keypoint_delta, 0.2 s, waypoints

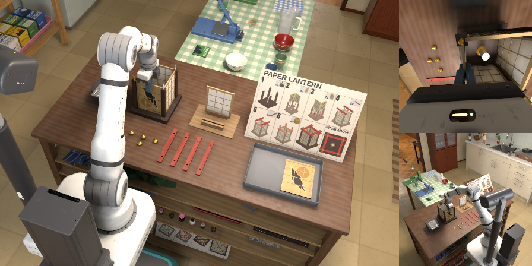R -136 1119 1173, 0 100 0, 33 0 94, 4. Base. Camera 1282, 5 76 64, 100 -6 0

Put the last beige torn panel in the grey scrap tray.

R500470500502501504498500496 B500500500
